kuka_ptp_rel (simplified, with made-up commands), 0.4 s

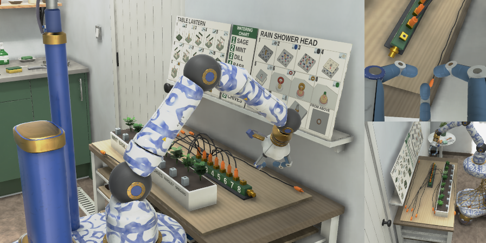R joints 10 30 1 97 49 53 -44, 600 67 997, 26 57 -78, 95 -2 30, 30, tips 0 -23 132, 21 12 132, -20 11 132. Torso joints 527. Base. Camera -423 -1028 1623, 50 81 -31, 85 -53 0

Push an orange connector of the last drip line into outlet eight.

PTP_REL {A1 -12.39, A2 4.15, A3 -7.32, A4 -5.18, A5 -11.94, A6 -11.80, A7 15.09}
GRIP(30.4)
